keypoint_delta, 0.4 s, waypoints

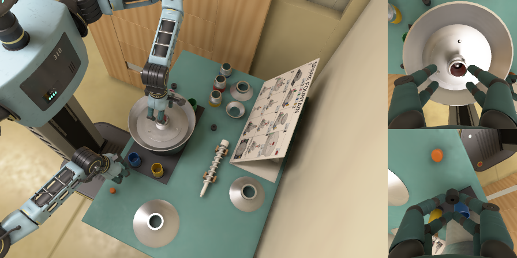R -246 1060 314, 26 95 17, -54 0 84, 18, tips 19 -17 130, 19 17 131, -19 6 127, -19 -6 127. L -101 958 499, 0 100 -1, -34 -1 -94, 55, tips 18 35 131, 19 -35 131, -19 -35 131, -19 35 131. Base. Camera 1143, 1 91 41, 100 -1 0

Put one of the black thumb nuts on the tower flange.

R572382561494500495520500475t500512495i500480492m500493497r500506496 L518482594522490480457504455t500491500i500509500m500509500r500491500 B500500500
